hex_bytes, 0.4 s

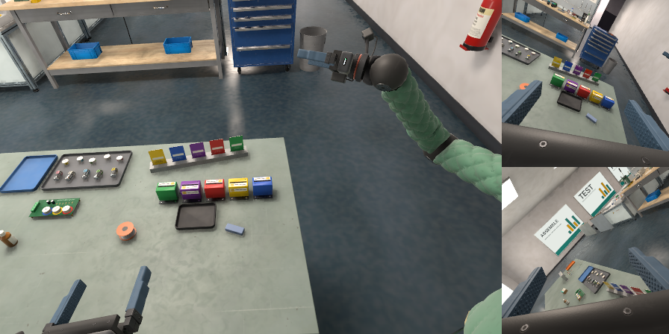R 139 338 775, -89 -3 46, 38 51 77, 110. L -250 451 210, -3 17 99, 97 -22 6, 110. Camera 791, -3 69 72, 100 5 0

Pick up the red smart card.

7B970AC1892599E850000800800800800800800000
